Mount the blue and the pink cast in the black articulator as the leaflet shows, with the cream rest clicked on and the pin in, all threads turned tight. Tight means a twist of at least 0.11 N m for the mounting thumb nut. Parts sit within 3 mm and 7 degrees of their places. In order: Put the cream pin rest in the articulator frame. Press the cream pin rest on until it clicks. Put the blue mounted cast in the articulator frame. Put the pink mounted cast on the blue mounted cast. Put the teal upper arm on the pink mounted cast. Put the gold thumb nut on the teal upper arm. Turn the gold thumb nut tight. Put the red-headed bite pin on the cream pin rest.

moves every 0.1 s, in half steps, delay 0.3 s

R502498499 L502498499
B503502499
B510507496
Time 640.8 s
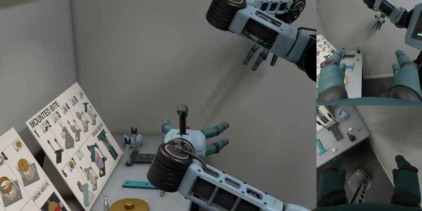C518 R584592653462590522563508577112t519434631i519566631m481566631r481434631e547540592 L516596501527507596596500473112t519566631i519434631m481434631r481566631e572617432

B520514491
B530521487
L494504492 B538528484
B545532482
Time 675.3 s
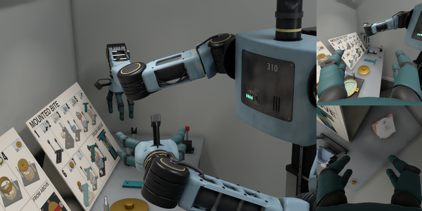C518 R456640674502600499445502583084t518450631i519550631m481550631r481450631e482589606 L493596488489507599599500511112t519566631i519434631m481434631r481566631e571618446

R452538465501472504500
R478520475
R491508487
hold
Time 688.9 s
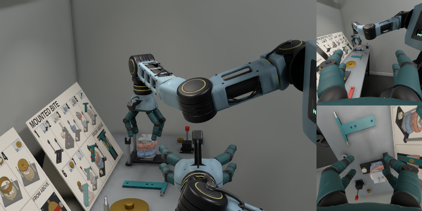C518 R485638608500600500404500528065t519459631i519540631m481540631r481459631e524592541 L515596465507507600600500493112t519566631i519434631m481434631r481566631e584618409

R500538444500396500500
R500542446500396500500
R499544448500396500500e527530473
R498548451500396500500e526528477
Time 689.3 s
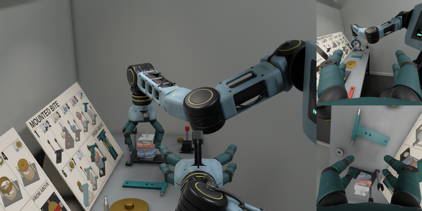C518 R484643599500600500403500475065t519459631i519540631m481540631r481459631e527596536 L515596465507507600600500493112t519566631i519434631m481434631r481566631e584618409

R500548458500402500500
R500546466500410500500
R501538477500432500500
R500528487500452500500
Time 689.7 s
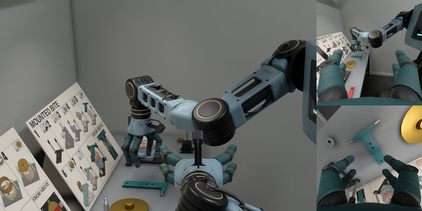C518 R483651589500600500442500418065t519459631i519540631m481540631r481459631e533603530 L515596465507507600600500493112t519566631i519434631m481434631r481566631e584618409

R502514494
R502504499499488502500
hold
hold
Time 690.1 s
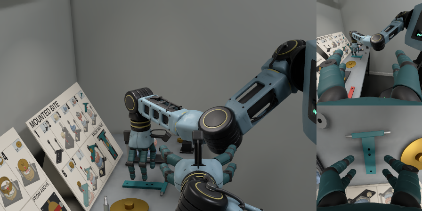C518 R483658585500600500478500402065t519459631i519540631m481540631r481459631e536606529 L515596465507507600600500493112t519566631i519434631m481434631r481566631e584618409

R502500501
hold
hold
hold
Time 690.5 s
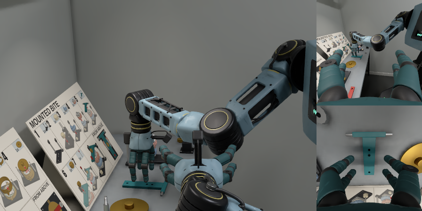C518 R483658585500600500481500402065t519459631i519540631m481540631r481459631e536607529 L515596465507507600600500493112t519566631i519434631m481434631r481566631e584618409

R501500502
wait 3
R502508501t500505500i500495500m500495500r500506500
R502518499
R502530499501502498500t500505500i500495500m500495500
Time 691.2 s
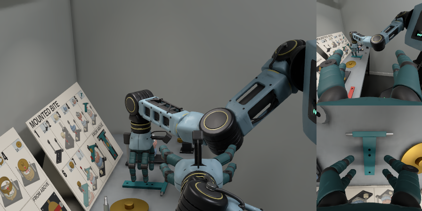C518 R483659585500600500481500402065t519459631i519540631m481540631r481459631e536607529 L515596465507507600600500493112t519566631i519434631m481434631r481566631e584618409

R502538499t500501500i500499500m500499500r500501500
R502536501t500506499i500490499m500490499r500510499
R502528501t500503500i500497500m500497500r500503500
R502516499t500509499i500487498m500487498r500513498
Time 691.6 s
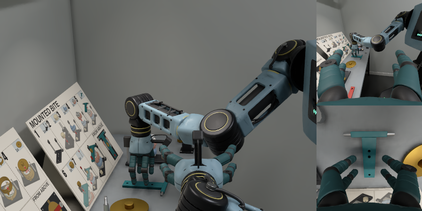C518 R483663585500600500480500402055t519465631i519536631m481536631r481464631e536608530 L515596465507507600600500493112t519566631i519434631m481434631r481566631e584618409

Rt500500501i500502501m500501501r500498501
Ri500503501m500503501r500497501
hold
hold
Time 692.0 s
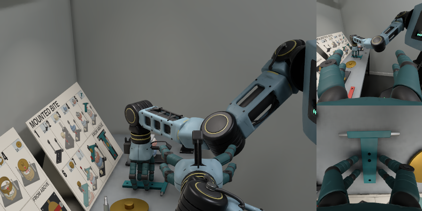C518 R483667585501600500480500402040t519471630i519527630m481527630r481473630e537609531 L515596465507507600600500493112t519566631i519434631m481434631r481566631e584618409

hold
Rt500505500i500495500m500495500r500505500
hold
Rt500505500i500495500m500495500r500505500
Rt500506500i500495500m500495500r500505500
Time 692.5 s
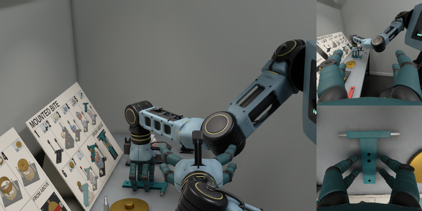C518 R483667585500600500480500402046t519469631i519532631m481532631r481468631e537610531 L515596465507507600600500493112t519566631i519434631m481434631r481566631e584618409

Rt500506500i500494500m500495500r500505500
Rt500506500i500494500m500495500r500505500
Rt500500499i500494500m500495500r500505500
R502500501i500500499m500499500r500505500
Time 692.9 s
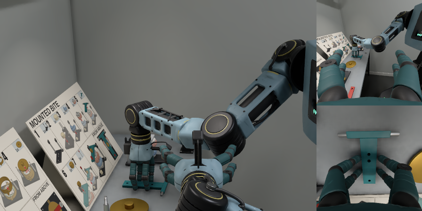C518 R483667585500600500480500402033t519476631i519525631m481525631r481475631e537610531 L515596465507507600600500493112t519566631i519434631m481434631r481566631e584618409

Rt500517494i500477491m500477491r500522491
Rt500532485i500458475m500458475r500542475
Rt500539476i500448458m500447457r500551458
Rt500531481i500453463m500453463r500545464
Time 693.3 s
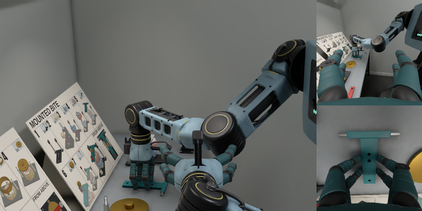C518 R483667585500600500480500402031t519476631i519524631m481524632r481477632e537609531 L515596465507507600600500493112t519566631i519434631m481434631r481566631e584618409

Rt500531480i500454463m500455463r500544464
Rt500532480i500454462m500454462r500544463
hold
hold
R501492502
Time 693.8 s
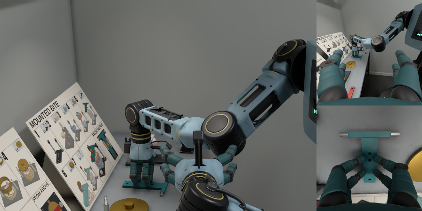C518 R483666585500600500480500402016t519485629i519517629m481517629r481485629e537609531 L516596465507507600600500493112t519566631i519434631m481434631r481566631e584618409

R501478502500502500500
R501466502500514500500
R503460505500530500500e487476496
R502454509500550500500e482470497
R502448513500564500500e479466500
R502444520500576500500e478468504
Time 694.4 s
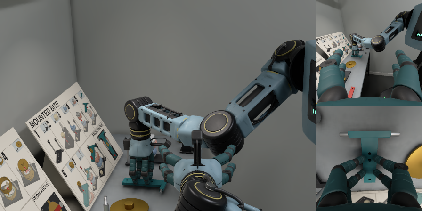C518 R483663585500600500476500403016t519485629i519517629m481517629r481485629e537609530 L515596465507507600600500493112t519566631i519434631m481434631r481566631e584618409

R503444526500582500500e477466508
R503444530500584500500e475468513
R504446535500584500500e474466517
R505448539500584500500e473466521
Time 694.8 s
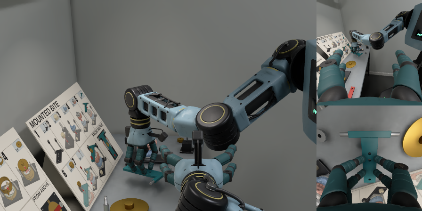C518 R483653588500600500436500423016t519485629i519517629m481517629r481485629e533602530 L515596465507507600600500493112t519566631i519434631m481434631r481566631e584618409

R506450542500584500500
R508452544500584500500
R507454546500584500500
R508458548500584500500
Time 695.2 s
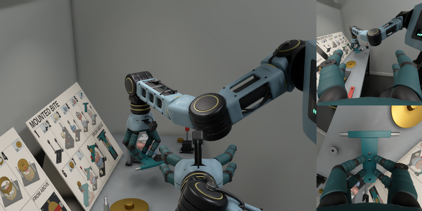C518 R483644594500600500407500464016t519485629i519517629m481517629r481485629e528596533 L515596465507507600600500493112t519566631i519434631m481434631r481566631e584618409

R508462550500584500500
R510464551500582500500
R509466553500582500500
R510470555500584500500
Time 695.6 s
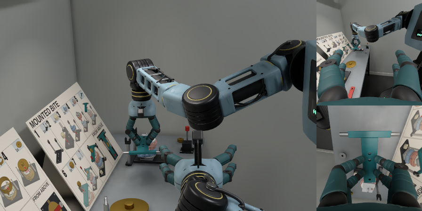C518 R484637603500600500401500513016t519485629i519517629m481517629r481485629e525592538 L515596465507507600600500493112t519566631i519434631m481434631r481566631e584618409

R510472557500584500500
R512476558500584500500e487474544
R509478559502584501500e489476545
R511484560502584501500e489478549
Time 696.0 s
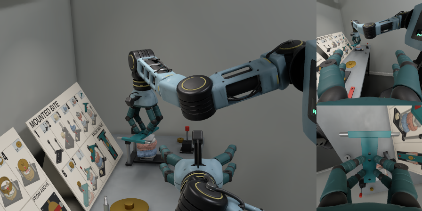C518 R486632612500600500419501559016t519485629i519517629m481517629r481485629e522588546 L515596465507507600600500493112t519566631i519434631m481434631r481566631e584618409

R511490562502584501500e493484552
R511502562500584500500e494484555
R511512560500582500500
R509524547500578500500
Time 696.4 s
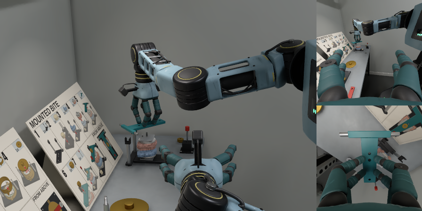C518 R487630621500600500452500588016t519485629i519517629m481517629r481485629e520585552 L515596465507507600600500493112t519566631i519434631m481434631r481566631e584618409

R507532533502570501500
R505536518502552501500
R504532507502530501500
hold
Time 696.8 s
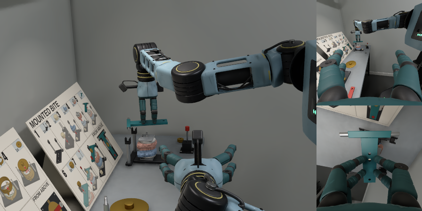C518 R488633631501600499499501600016t519485629i519517629m481517629r481485629e519583561 L515596465507507600600500493112t519566631i519434631m481434631r481566631e584618409

R503508497
hold
hold
hold
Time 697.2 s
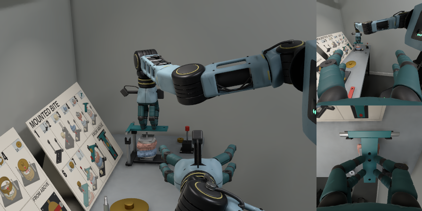C518 R488638633501600500517500599016t519485629i519517629m481517629r481485629e520585563 L515596465507507600600500493112t519566631i519434631m481434631r481566631e584618409

hold
R502496499499502502500
R502498499
R506502495
R506506495500502500500
R506510495
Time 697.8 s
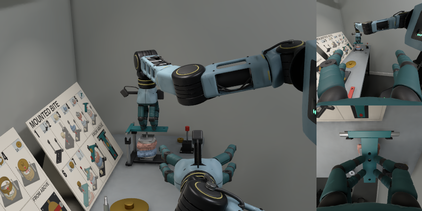C518 R488638632501600500517500598016t519485629i519517629m481517629r481485629e520585563 L515596465507507600600500493112t519566631i519434631m481434631r481566631e584618409

R503510497
R502508499
R502508499
R504508501
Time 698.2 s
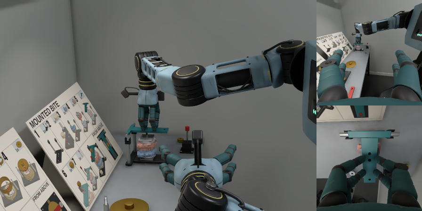C518 R489640632501600499518500598016t519485629i519517629m481517629r481485629e520586563 L515596465507507600600500493112t519566631i519434631m481434631r481566631e584618409

R504510499
R504510499
R502512499
R502512499
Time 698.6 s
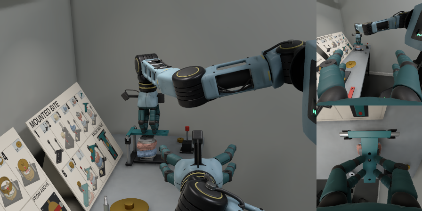C518 R488641632501600499518501598016t519485629i519517629m481517629r481485629e520587563 L515596465507507600600500493112t519566631i519434631m481434631r481566631e584618409

R502510499
R502506499
hold
hold
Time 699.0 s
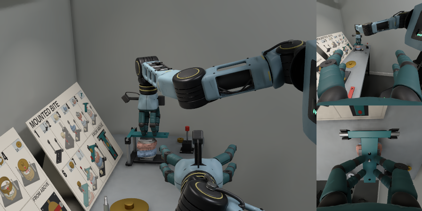C518 R489644632500600499518500598016t519485629i519517629m481517629r481485629e521588563 L515596465507507600600500493112t519566631i519434631m481434631r481566631e584618409

Rt500529483i500457467m500457467r500541468
R502498501t500513494i500475487m500475487r500523488
Rt500492501i500503500m500503500r500496500
Rt500484503i500514502m500514502r500484502
Rt500482503i500517502m500517502r500482502
Rt500486502i500516502m500516502r500483502
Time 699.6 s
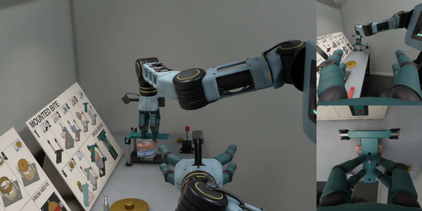C518 R489644632500600500518500598016t519485629i519517629m481517629r481485629e521588563 L515596465507507600600500493112t519566631i519434631m481434631r481566631e584618409

Rt500497500i500506500m500506500r500494500
R503496497i500501500m500501500r500499500
R501484496t500502500r500502500
R502470499i500499500m500499500
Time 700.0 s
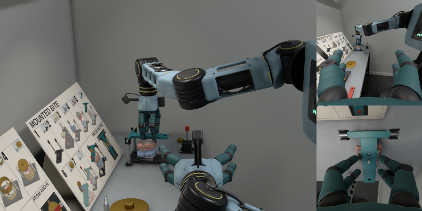C518 R489644632501600499518500598047t519467631i519531631m481531631r481469631e521588563 L515596465507507600600500493112t519566631i519434631m481434631r481566631e584618409

R514460515t500501500
R533462537
R552478570
R564496599
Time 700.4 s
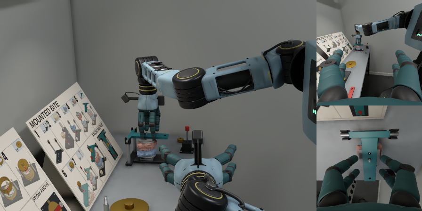C518 R488642632501600499518501598047t519468631i519532631m481532631r481468631e520587563 L515596465507507600600500493112t519566631i519434631m481434631r481566631e584618409

R572514620
R577530626502498501500
R579542624e544508609
R582552615e552508605
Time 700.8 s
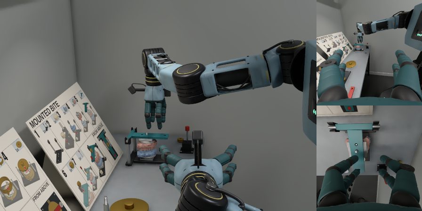C518 R497638645501600499518501598047t519469631i519532631m481532631r481469631e522586575 L515596465507507600600500493112t519566631i519434631m481434631r481566631e584618409

R582562594
R578568567
R562560536
R543546511
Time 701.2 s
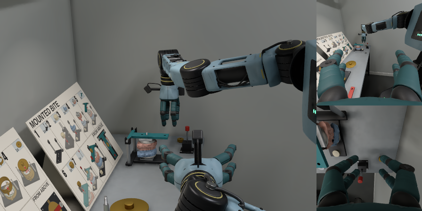C518 R510646666501600499518501598047t519469631i519532631m481532631r481469631e531588594 L515596465507507600600500493112t519566631i519434631m481434631r481566631e584618409

R523526499
hold
hold
hold
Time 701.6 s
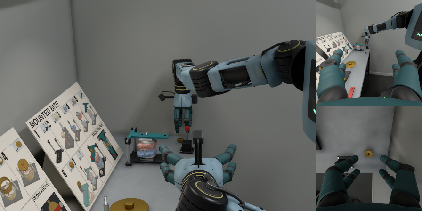C518 R519656672500600500517500598047t519469631i519532631m481532631r481469631e534591598 L515596465507507600600500493112t519566631i519434631m481434631r481566631e584618409

hold
hold
R501496496
R502496494
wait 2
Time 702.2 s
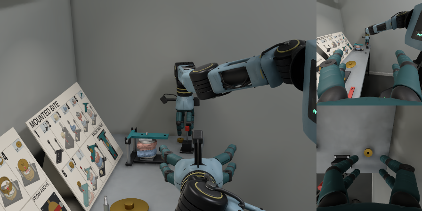C518 R521657672500600500518500598047t519469631i519532631m481532631r481469631e534592597 L515596465507507600600500493112t519566631i519434631m481434631r481566631e584618409

hold
hold
R502506499t500505500i500495500m500495500r500505500
R502516499
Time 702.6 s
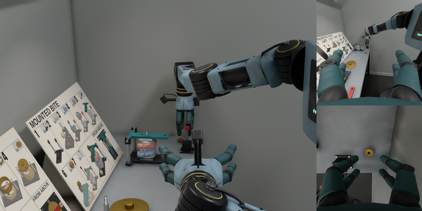C518 R521657671500600500518500598047t519469631i519532631m481532631r481469631e534592597 L515596465507507600600500493112t519566631i519434631m481434631r481566631e584618409

R502530499i500495500m500495500
R502540499499500502500t500509498i500486497m500486497r500514497
R502538499t500501500i500499500m500498500r500501500
R501530498
R502516499i500505501m500505501
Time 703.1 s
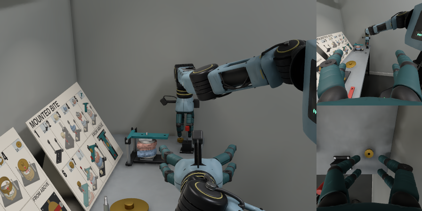C518 R521661671501600500517500598037t519474631i519527631m481527631r481473631e535594597 L515596465507507600600500493112t519566631i519434631m481434631r481566631e584618409

hold
hold
R502498499
hold
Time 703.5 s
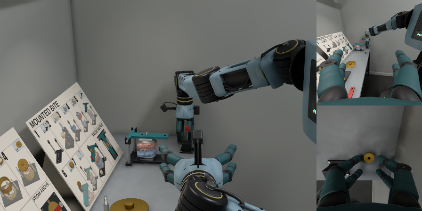C518 R520666671500600500517500598034t519475631i519525631m481524631r481475631e537595598 L515596465507507600600500493112t519566631i519434631m481434631r481566631e584618409

hold
Rt500505500i500496500m500495500r500505500
hold
Rt500505500i500496500r500505500
Rt500505500i500496500m500495500r500505500
Rt500505500i500496500m500495500r500505500
Rt500505500i500496500r500505500
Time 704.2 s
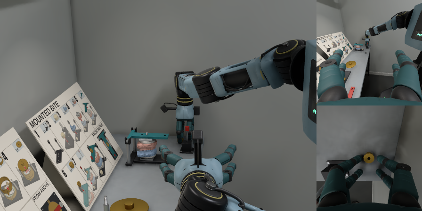C518 R520666671500600500518500598029t519478631i519523631m481523631r481477631e537596598 L515596465507507600600500493112t519566631i519434631m481434631r481566631e584618409

Ri500496500m500495500r500505500
Rt500500499i500501500m500495500r500505500
Rr500505500
Rm500495500r500505500
